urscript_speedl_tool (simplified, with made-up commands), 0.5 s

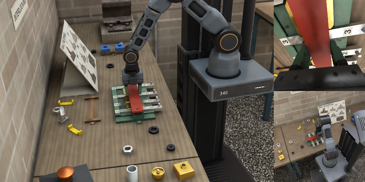R -54 813 1449, 1 100 1, 99 -1 13, 50. Base. Camera 874, -2 49 87, 100 4 0

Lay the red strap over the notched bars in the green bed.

speedl(in_tool([0.001, 0.000, 0.019, 0.00, 0.00, 0.00]), a=5)
rq_move(147)
set_base([0.000, 0.000, 0.000])
